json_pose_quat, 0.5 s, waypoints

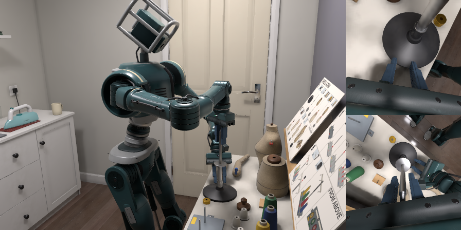R 380 -56 1037, 0 0 -100, -79 62 0, 24. L 366 12 823, 19 -50 -85, -93 -37 1, 30. Base. Camera 607 -1141 1437, -36 90 -26, 93 36 -2
{"right": {"position": [0.380, -0.056, 1.037], "rotation": [0.000, -0.437, 0.900, 0.002], "gripper": 0.024}, "left": {"position": [0.366, 0.012, 0.823], "rotation": [0.159, 0.795, -0.541, 0.226], "gripper": 0.030}, "base": [0.000, 0.000, 0.000]}

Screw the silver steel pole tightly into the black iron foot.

{"right": {"position": [0.381, -0.056, 1.037], "rotation": [0.001, -0.375, 0.927, 0.002], "gripper": 0.000}, "left": {"position": [0.367, 0.012, 0.821], "rotation": [0.157, 0.796, -0.540, 0.225]}}
